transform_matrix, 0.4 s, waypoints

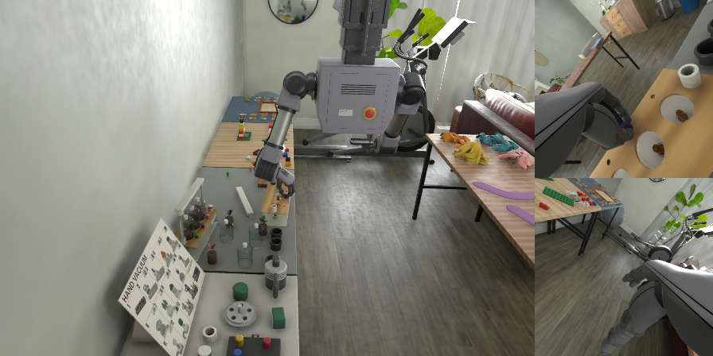R 620 -250 203, 0 0 -100, 100 0 0, 96, tips 15 -12 123, 26 105 124, 5 106 125, -16 106 122, -40 102 103. L 190 246 97, 12 -4 -99, 41 91 1, 7, tips 15 -35 124, 21 -57 125, 5 -56 125, -12 -42 56, -28 -39 51. Base. Camera -1537 257 1092, 89 4 -46, 5 -100 1
right matrix: 0.000 1.000 0.000 0.620 1.000 0.000 0.000 -0.250 0.000 0.000 -1.000 0.203; gripper: 0.096; thumb: 0.015 -0.012 0.123; index: 0.026 0.105 0.124; middle: 0.005 0.106 0.125; ring: -0.016 0.106 0.122; little: -0.040 0.102 0.103
left matrix: -0.906 0.407 0.117 0.190 0.405 0.913 -0.043 0.246 -0.124 0.008 -0.992 0.097; gripper: 0.007; thumb: 0.015 -0.035 0.124; index: 0.021 -0.057 0.125; middle: 0.005 -0.056 0.125; ring: -0.012 -0.042 0.056; little: -0.028 -0.039 0.051
base: 0.000 0.000 0.000

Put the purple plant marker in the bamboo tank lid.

right matrix: 0.000 1.000 -0.001 0.620 1.000 0.000 0.000 -0.250 0.000 -0.001 -1.000 0.203
left matrix: -0.906 0.407 0.118 0.189 0.405 0.913 -0.043 0.246 -0.125 0.009 -0.992 0.093; gripper: 0.000; thumb: 0.016 -0.046 0.121; index: 0.021 -0.053 0.123; middle: 0.005 -0.050 0.122; little: -0.027 -0.039 0.051
